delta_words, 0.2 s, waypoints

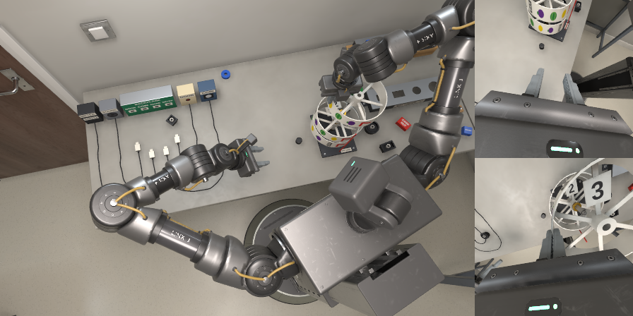R 295 980 481, 0 100 0, 99 0 11, 1. L 78 1062 318, 66 71 26, 36 0 -93, 39. Base. Camera 1269, 0 96 28, 100 0 0

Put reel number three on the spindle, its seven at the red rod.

R left 9 down 12 away 5 cw 2 close 1 L right 0 B500500500
